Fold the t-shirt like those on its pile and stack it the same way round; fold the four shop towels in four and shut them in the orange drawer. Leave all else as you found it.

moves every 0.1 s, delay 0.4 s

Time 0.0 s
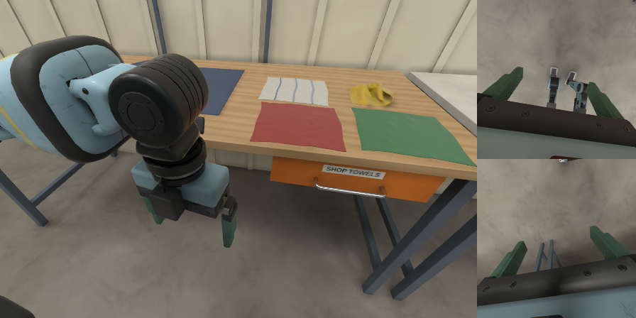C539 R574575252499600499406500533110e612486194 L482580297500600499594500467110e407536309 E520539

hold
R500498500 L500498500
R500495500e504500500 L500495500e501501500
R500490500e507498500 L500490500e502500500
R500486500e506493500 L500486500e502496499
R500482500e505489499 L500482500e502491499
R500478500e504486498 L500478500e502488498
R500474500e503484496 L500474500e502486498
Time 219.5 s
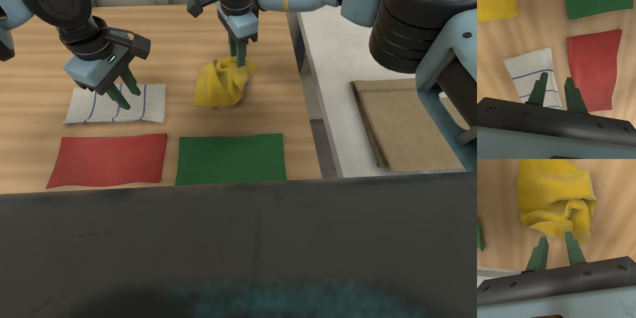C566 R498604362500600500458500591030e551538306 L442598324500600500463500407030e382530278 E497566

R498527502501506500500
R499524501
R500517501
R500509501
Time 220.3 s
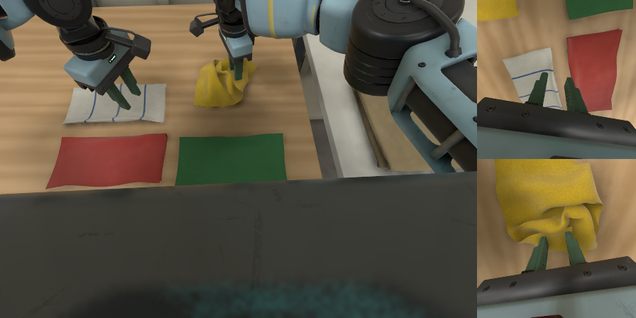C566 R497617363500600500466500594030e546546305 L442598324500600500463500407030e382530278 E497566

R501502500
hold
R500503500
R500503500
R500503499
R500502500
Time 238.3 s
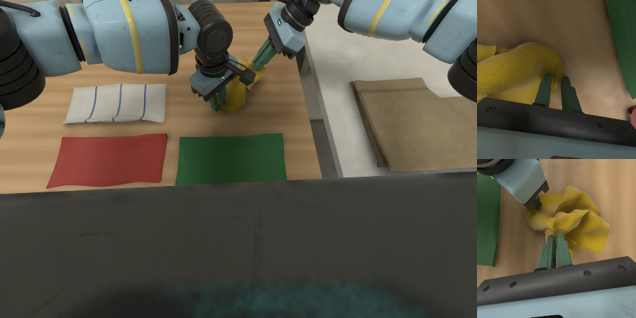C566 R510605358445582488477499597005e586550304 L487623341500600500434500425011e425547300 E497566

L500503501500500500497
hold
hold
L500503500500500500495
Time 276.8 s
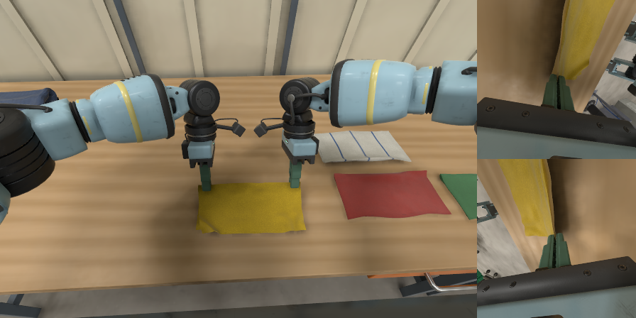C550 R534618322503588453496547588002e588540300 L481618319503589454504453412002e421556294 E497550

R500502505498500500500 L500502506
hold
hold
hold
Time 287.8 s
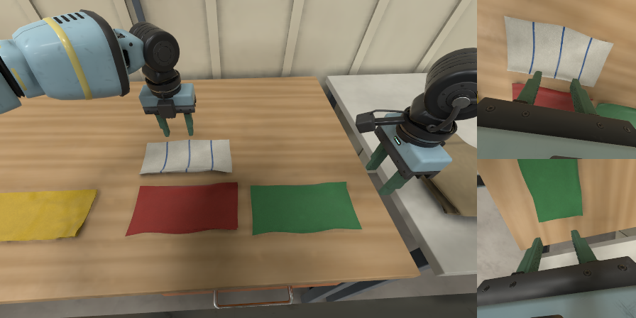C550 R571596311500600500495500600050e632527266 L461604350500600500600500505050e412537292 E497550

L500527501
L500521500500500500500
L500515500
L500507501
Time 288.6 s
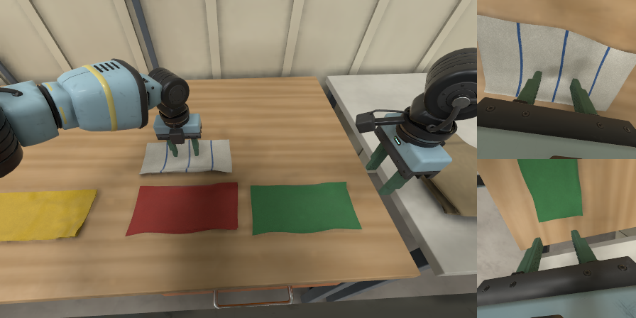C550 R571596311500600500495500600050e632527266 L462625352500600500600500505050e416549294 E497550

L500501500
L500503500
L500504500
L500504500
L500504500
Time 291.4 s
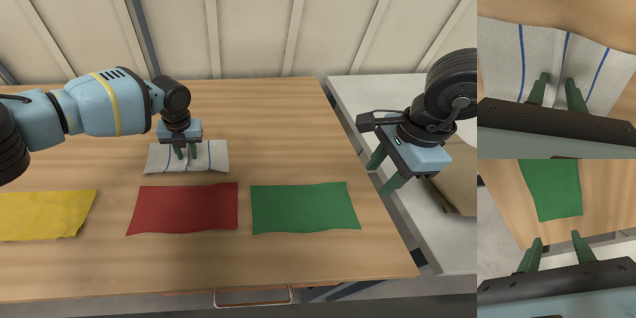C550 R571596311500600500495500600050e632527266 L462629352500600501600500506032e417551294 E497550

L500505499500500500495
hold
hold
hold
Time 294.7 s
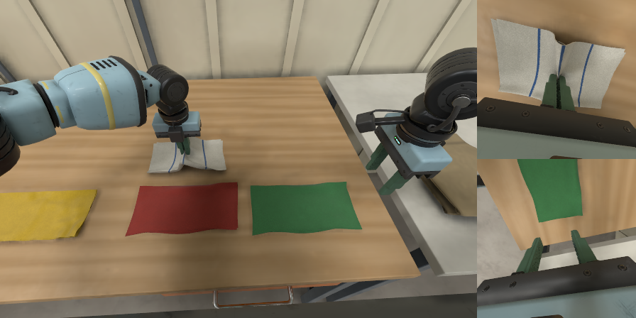C550 R571596311500600500495500600050e632527266 L462621352500600500600500505003e415547293 E497550

L500473495
L499474492
L497476487
L496479483
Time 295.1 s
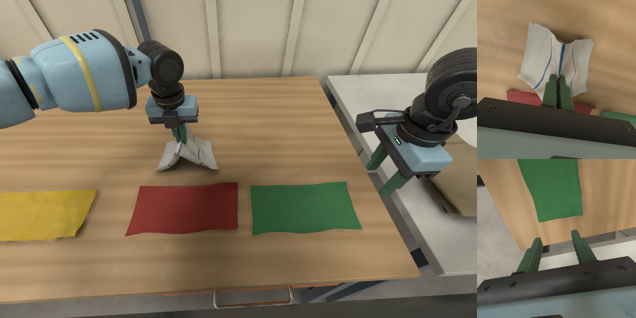C550 R571596310500600500495500600050e632527266 L462608350500600500600500506003e412540293 E497550

L495481480e484486491
L494483479e483487490
L494484479e484488490
L495489482
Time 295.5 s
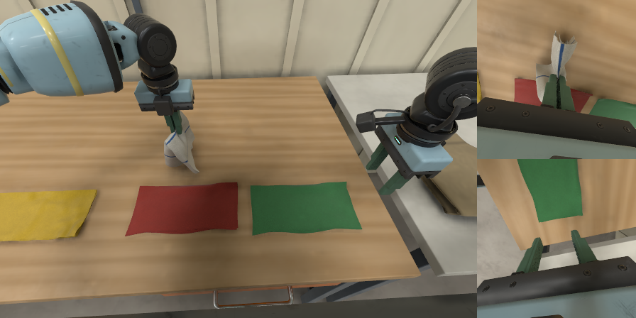C550 R571596311500600500495500600050e632527265 L461597347500600500600500505003e409534291 E497550

L496490488
L498497493
hold
hold
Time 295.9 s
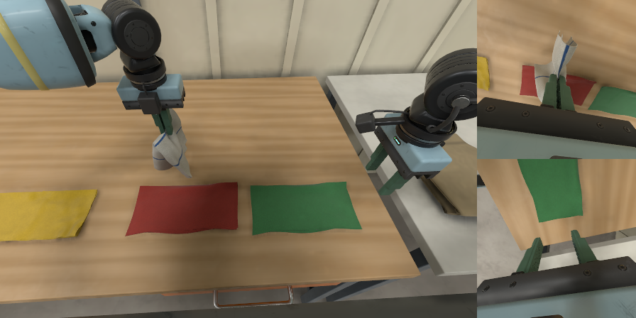C550 R571596311500600500495500600050e632527266 L459590339500600500600500506003e401529287 E497550

hold
hold
hold
hold
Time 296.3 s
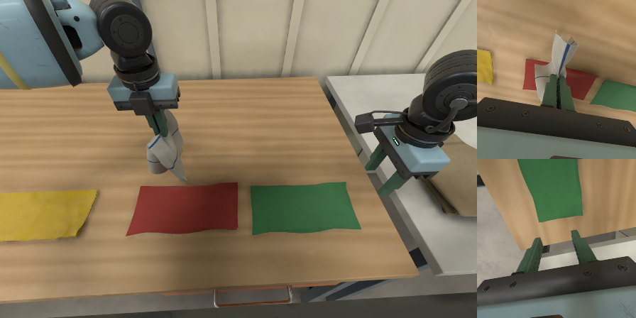C550 R571597311500600500495500600050e632527266 L458588334500600500600500506003e399528285 E497550

hold
hold
hold
hold
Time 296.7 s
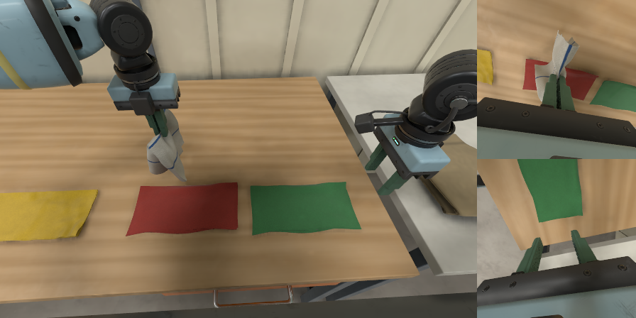C550 R571596311500600500495500600050e632527266 L458588334500600500600500506003e399528285 E497550

L500500500500501500500
L501499501500504500500
L503498502500508500500
L505498503500513500500
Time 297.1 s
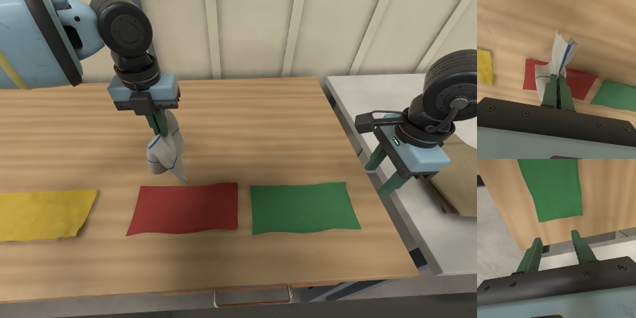C550 R571596311500600500495500600050e632527266 L458588334500600500600500506003e399528285 E497550

L507497503500516500500
L508496503500518500500
L508496503500519500500
L507496504500518500500
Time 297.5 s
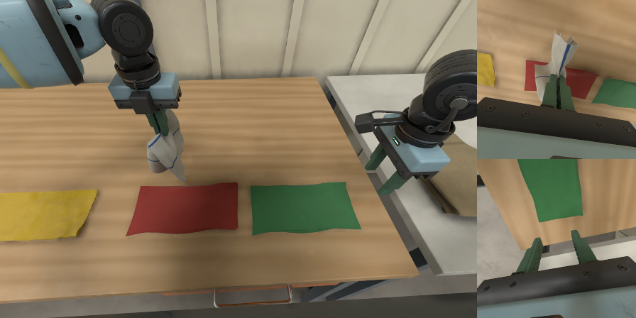C550 R571596311500600500495500600050e632527266 L458587335500600500600500499003e399528286 E497550

L507496504500518500500e508496503
L507496503500518500500
L507496503500518500500
L507496504500518500500
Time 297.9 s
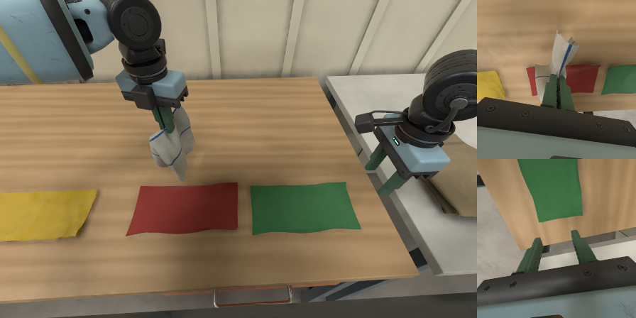C550 R571596311500600500495500600050e632527266 L461586336500600500596500473003e402529287 E497550

L507497504500518500500
L507496503500518500500
L507496503500519500500
L507496504500519500500
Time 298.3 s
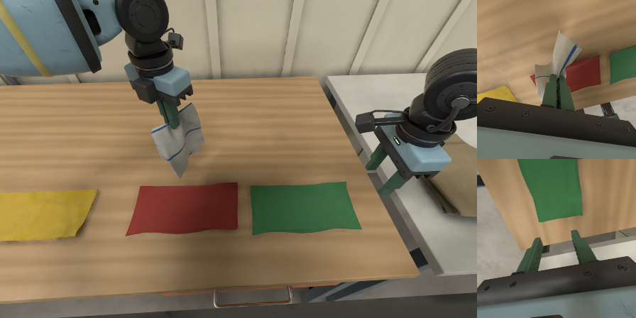C550 R571596311500600500495500600050e632527266 L464583338500600500585500448003e405527288 E497550

L507496504500518500500
L507496503501518500500
L507497503501518500500e507497502
L507496503500518500500e508497502
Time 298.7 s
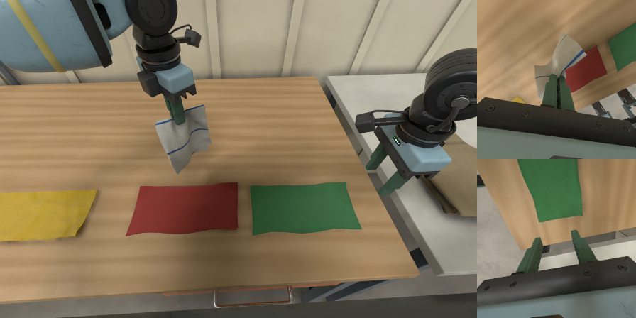C550 R571596311500600500495500600050e632527266 L468582339500600500567500426003e409528290 E497550

L507496504500517500500e508498502
L506497503500514500500
L504498502500510500500
L502499501500506500500
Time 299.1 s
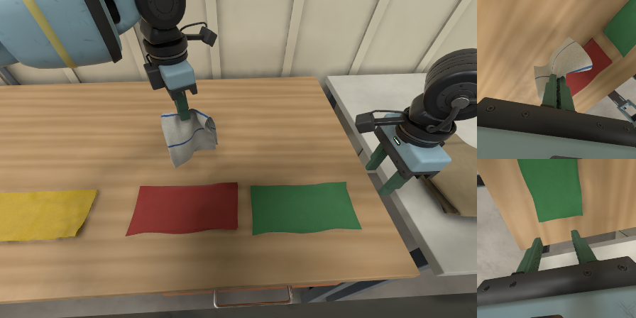C550 R571596311500600500495500600050e632527266 L471580341500600500544500410003e412528291 E497550

hold
hold
hold
hold
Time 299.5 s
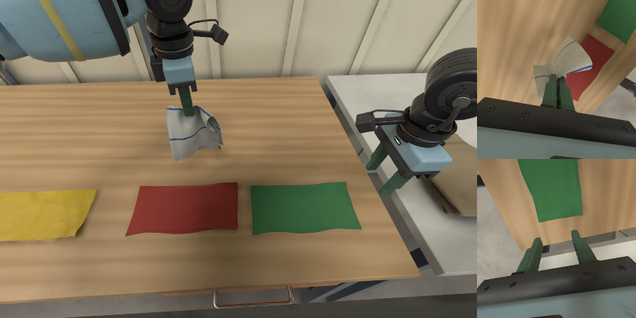C550 R571596311500600500495500600050e632527266 L473579342500600500526500403003e415527292 E497550

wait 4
L498501505
L496502510500501500500
L495503516
L493504521500502500500
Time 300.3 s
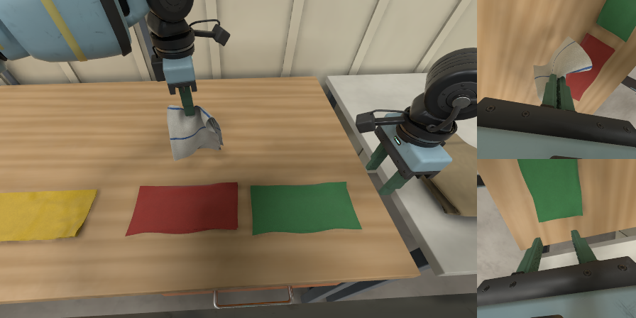C550 R571596311500600500495500600050e632527266 L473578342500600500523500403003e415527292 E497550

L492505522500503500500
L492507522
L491507522500502501500
L490508521500503501500
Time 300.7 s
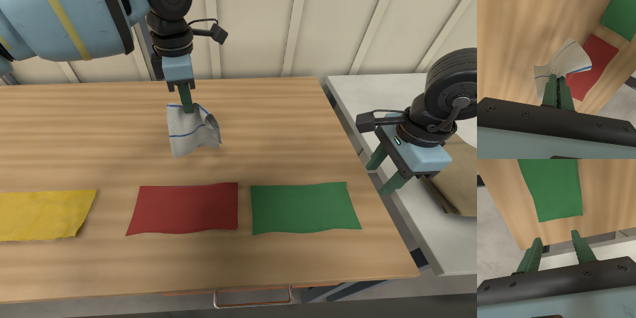C550 R571596311500600500495500600050e632527266 L472579346500600500522500402003e417528293 E497550

L490510520500504500500
L491512519501504500500
L491514517501504500500
L491517514500504500500
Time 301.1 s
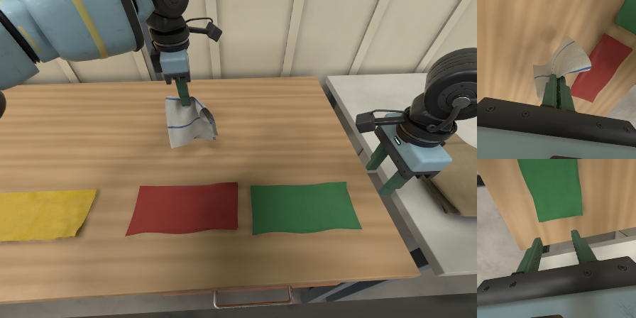C550 R571596311500600500495500600050e632527266 L468582356500600500519500402003e423531294 E497550

L494520510500505500500
L496522505501505500500
L498521498503503501500e484505498
L499518490506501501500
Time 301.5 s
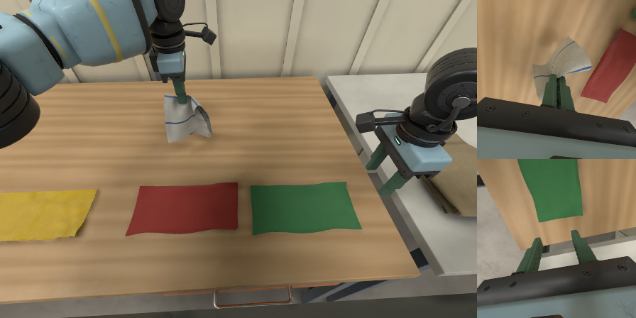C550 R571596311500600500495500600050e632527266 L464587365500600500513500401003e429536296 E497550

L500515485507501500500
L501514483506500500500
L501516483506500500500
L501517484507500500500
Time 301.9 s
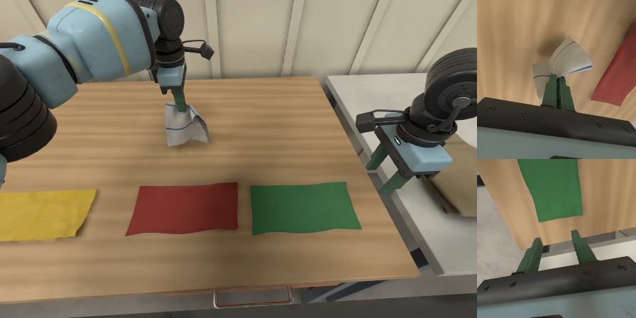C550 R571596310500600500495500600050e632527265 L462596367499600502507502400003e429540296 E497550

L501517485508500500500
L501516485508500501500
L500516485509500501500
L501515485509500500500
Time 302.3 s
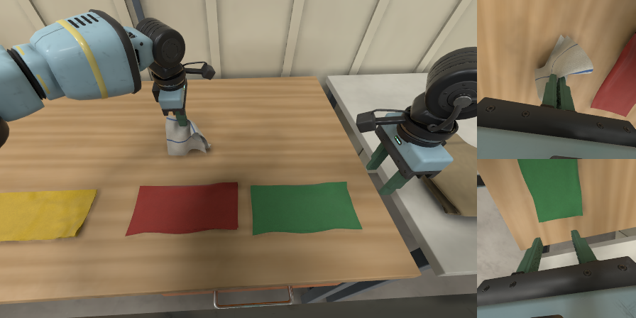C550 R571596310500600500495500600050e632527265 L462603359499599512506512401003e415540293 E497550

L501514483508500500500e487501494
L501513483508500501500
L501513482508500501500
L501514481507500500500
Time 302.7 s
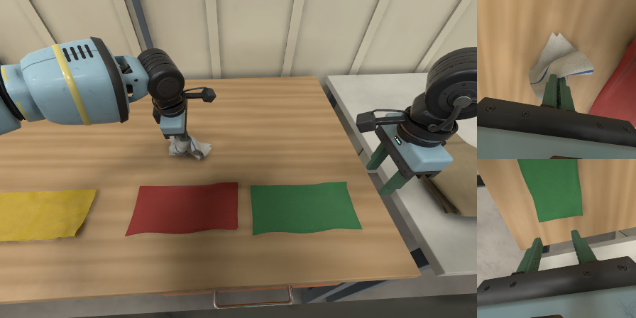C550 R571596310500600500495500600050e632527265 L463610352498597525506525403003e406542290 E497550

L501511481507500500500
L501510481507501501500
L500508485506500501500
L501505489505500500500
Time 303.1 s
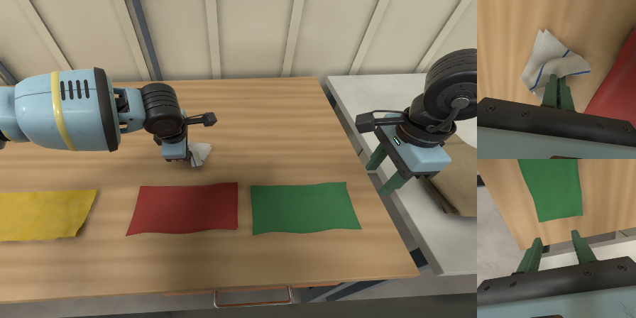C550 R571596311500600500495500600050e632527266 L463617345497593536506537407003e401544288 E497550

L501503494
L500501498
hold
hold
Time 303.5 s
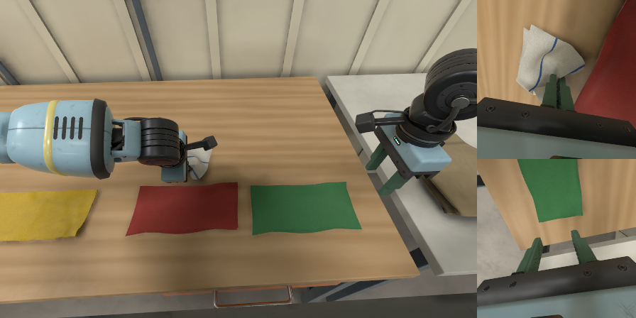C550 R571596311500600500495500600050e632527266 L464621337497589546506546411003e397547286 E497550

R498500501500504500500 L500500500500500500510
R496500502500508500500 L500499500500500500509
R493500502500513500500
R490500503500516500500 L500499501500500500510
R489500504500517500500
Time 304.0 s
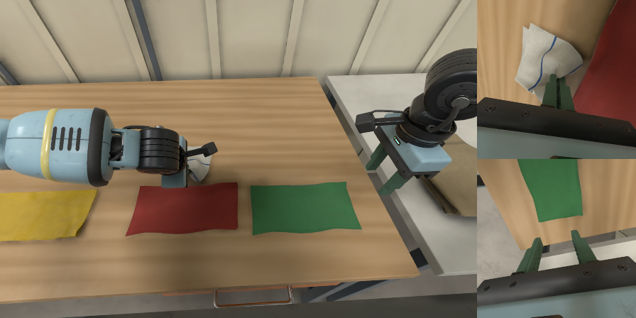C550 R571596311500600500495500600050e632527266 L464622335497588548505548412003e397547286 E497550

R489500504500518500500 L500499500500500500508
R489500503501518500500 L500499499
R489500503501518500500e492495508 L500497499
R488500504500517500500e491494509 L500493497
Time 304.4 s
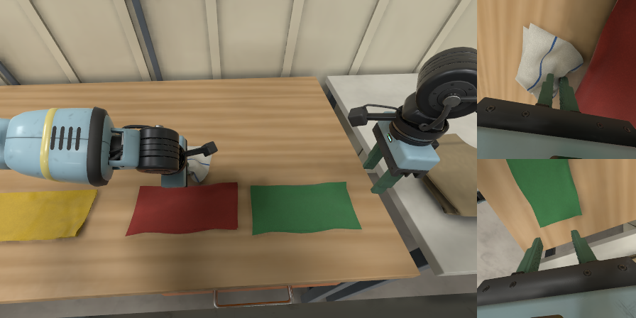C550 R568596312500600500513500599050e630526268 L464621335497588548505548412017e397547286 E497550

R487500505500517500500e489494510 L500490495e498491499
R487500504500518500500e491496509 L500488494
R487499504500518500500e490495509 L501487494500500500515
R487500504500518500500e490495509 L501488494
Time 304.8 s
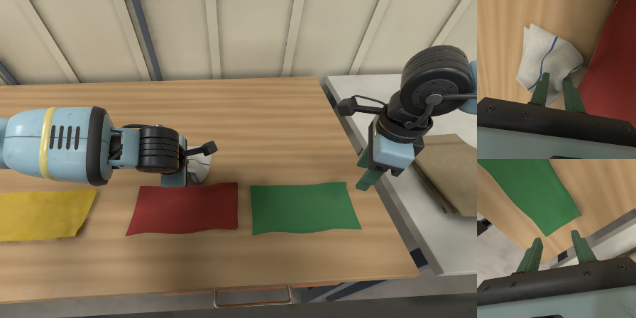C550 R563596313500600500540500592050e627524272 L464621335497588548505548412025e397547286 E497550

R487500504501518500500e489495509 L500488496
R486500504501517500500e489496509 L500488496
R486500504500517500505e488495509 L500489496
R485500505500518500500 L500488496
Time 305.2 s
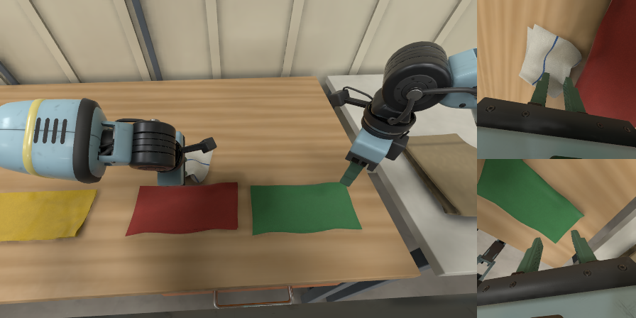C550 R558596315500600500563500578050e622522277 L464616333497588548505548412030e396543285 E497550

R485500505500518500500 L500489497
R484500504500517501500 L500491497
R484500505501517501500 L501493498500500500510
R483500505501518500500 L501495499
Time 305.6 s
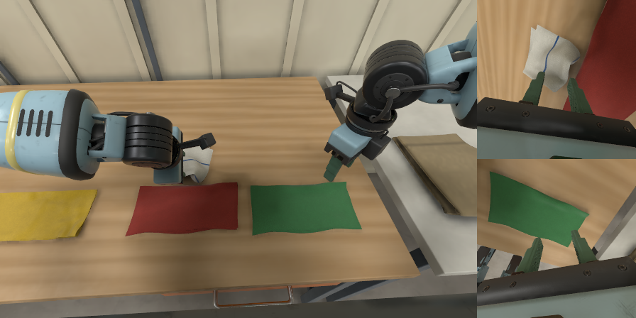C550 R551596316500600500581500558054e616520281 L464610331497588548505548412040e395540284 E497550

R482500505500518500500 L500498499499500500500
R482500505500518500500 L499499499497500499500
R482500505500517500500e481494509 L499500500496500499500
R481500505500517500500 L500501500496500499500
